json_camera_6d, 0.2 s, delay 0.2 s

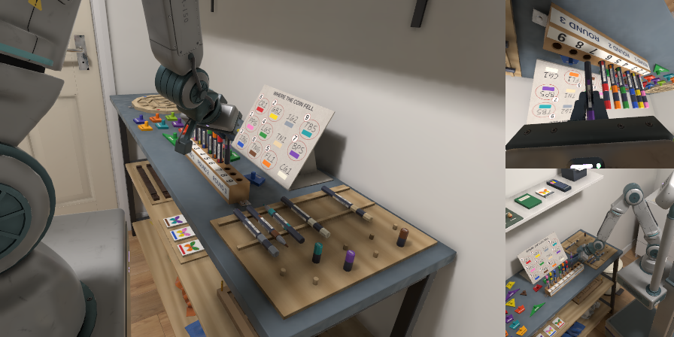R -59 -79 741, 26 28 93, -92 -22 32, 12. Base. Camera 391, 7 -90 -43
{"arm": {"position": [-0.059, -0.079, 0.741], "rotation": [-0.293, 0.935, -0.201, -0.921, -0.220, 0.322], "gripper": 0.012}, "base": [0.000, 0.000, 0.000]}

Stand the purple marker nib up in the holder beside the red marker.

{"arm": {"position": [-0.059, -0.069, 0.747], "rotation": [-0.293, 0.934, -0.202, -0.921, -0.219, 0.322], "gripper": 0.000}, "base": [0.000, 0.000, 0.000]}
